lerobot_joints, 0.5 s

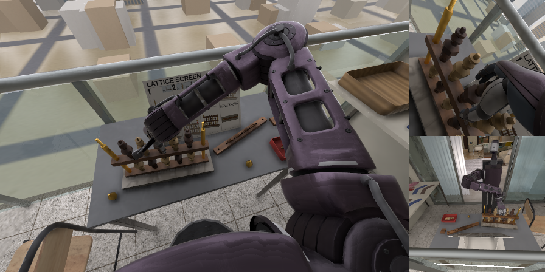R joints 103 17 -114 122 51 -64 92, 423 64 200, 0 -2 -100, 89 46 -2, 62, tips 13 3 104, 18 80 104, 4 75 105, -10 64 102, -23 62 92. Torso joints 712. Base. Head -15 54. Camera 122 -20 624, 56 -15 -81, -25 -97 0
{"j1.pos": 103.5, "j2.pos": 16.8, "j3.pos": -113.7, "j4.pos": 122.5, "j5.pos": 50.9, "j6.pos": -63.8, "j7.pos": 92.4, "grip.pos": 77, "thumb_x.pos": 13.2, "thumb_y.pos": 2.7, "thumb_z.pos": 104.0, "index_x.pos": 18.0, "index_y.pos": 79.6, "index_z.pos": 104.4, "middle_x.pos": 4.1, "middle_y.pos": 75.3, "middle_z.pos": 104.8, "ring_x.pos": -10.4, "ring_y.pos": 63.8, "ring_z.pos": 102.2, "little_x.pos": -23.3, "little_y.pos": 62.2, "little_z.pos": 92.0, "t1.pos": 712.5, "forward.pos": 0.0, "left.pos": 0.0, "turn_left.pos": 0.0, "pan.pos": -14.6, "tilt.pos": 54.4}

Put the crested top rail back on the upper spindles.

{"j1.pos": 103.5, "j2.pos": 16.8, "j3.pos": -113.7, "j4.pos": 122.5, "j5.pos": 50.9, "j6.pos": -63.8, "j7.pos": 92.4, "grip.pos": 59, "thumb_x.pos": 12.2, "thumb_y.pos": 9.7, "thumb_z.pos": 105.0, "index_x.pos": 18.0, "index_y.pos": 72.6, "index_z.pos": 105.4, "middle_x.pos": 3.6, "middle_y.pos": 68.5, "middle_z.pos": 104.9, "ring_x.pos": -10.4, "ring_y.pos": 63.7, "ring_z.pos": 102.2, "little_x.pos": -22.9, "little_y.pos": 61.6, "little_z.pos": 91.3, "t1.pos": 712.5, "forward.pos": -0.1, "left.pos": 0.0, "turn_left.pos": 0.0, "pan.pos": -14.6, "tilt.pos": 54.3}
